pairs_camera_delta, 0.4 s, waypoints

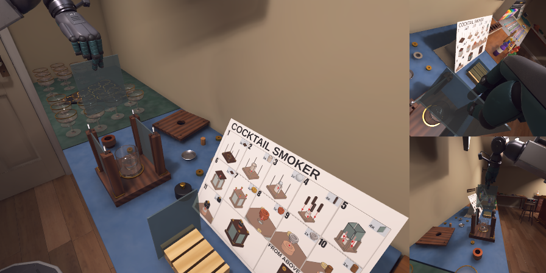R -308 -206 673, 3 83 56, 78 33 -53, 0, tips 15 40 121, 24 55 121, 6 51 123, -8 29 64, -17 31 56. Base. Camera 1457, -2 -83 -56

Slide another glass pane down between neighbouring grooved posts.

position x=-4 y=+18 z=+20 rotation rx=+0.2 ry=-0.2 rz=+0.2 thumb thumb_x=+2 thumb_y=+27 thumb_z=-15 index index_x=-3 index_y=-10 index_z=-3 middle middle_x=-1 middle_y=-15 middle_z=-9 ring ring_x=+0 ring_y=+0 ring_z=-1 little little_x=+0 little_y=+0 little_z=+1 | base forward=+0 left=+0 turn_left=+0.0
